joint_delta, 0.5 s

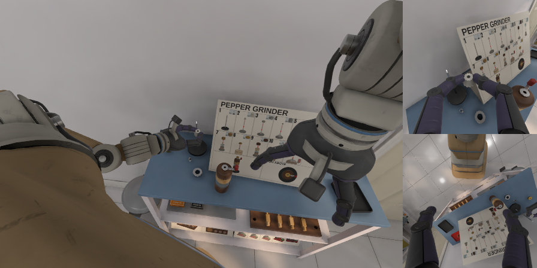R joints 122 -14 -90 87 -83 31 103, 282 30 406, 0 0 -100, 0 100 0, 126, tips 0 -74 146, 0 74 147. L joints -6 68 -54 126 42 -31 133, 391 353 214, 90 -8 -43, -9 -100 0, 11, tips 0 12 146, 0 -16 146. Torso joints 626. Base. Head 41 49. Camera 72 57 713, 49 43 -76, 66 -75 0

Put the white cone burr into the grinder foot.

R501497500497500501500500 L544531520444413520605489t500491496i500515494 B500500500
